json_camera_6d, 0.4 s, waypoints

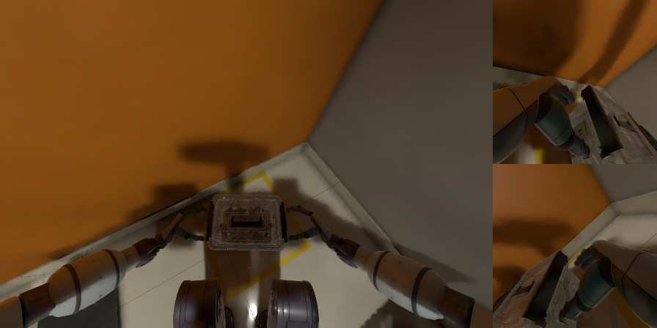R 213 280 774, -95 12 27, 4 -85 52, 105, tips 22 -5 154, 30 121 155, 6 120 155. L -207 282 772, 96 13 26, 3 85 -53, 105, tips 21 4 153, 30 -121 155, 6 -120 155. Base. Head 0 62. Camera 926, 0 -47 -88
{"right": {"position": [0.213, 0.280, 0.774], "rotation": [-0.295, -0.509, -0.809, 0.043, -0.853, 0.521], "gripper": 0.105, "thumb": [0.022, -0.005, 0.154], "index": [0.030, 0.121, 0.155], "middle": [0.006, 0.120, 0.155]}, "left": {"position": [-0.207, 0.282, 0.772], "rotation": [0.288, -0.518, -0.806, 0.028, 0.846, -0.533], "gripper": 0.105, "thumb": [0.021, 0.004, 0.153], "index": [0.030, -0.121, 0.155], "middle": [0.006, -0.120, 0.155]}, "base": [0.000, 0.000, 0.000], "head": [0.001, 1.083]}

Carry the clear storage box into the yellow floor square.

{"right": {"position": [0.213, 0.230, 0.686], "rotation": [-0.296, -0.503, -0.812, 0.044, -0.857, 0.514], "gripper": 0.105, "thumb": [0.022, -0.005, 0.154], "index": [0.029, 0.120, 0.155], "middle": [0.006, 0.121, 0.155]}, "left": {"position": [-0.207, 0.233, 0.683], "rotation": [0.288, -0.510, -0.810, 0.028, 0.850, -0.525], "gripper": 0.104, "thumb": [0.021, 0.005, 0.153], "index": [0.030, -0.120, 0.155], "middle": [0.006, -0.120, 0.154]}, "base": [0.000, 0.000, 0.000], "head": [0.001, 1.083]}
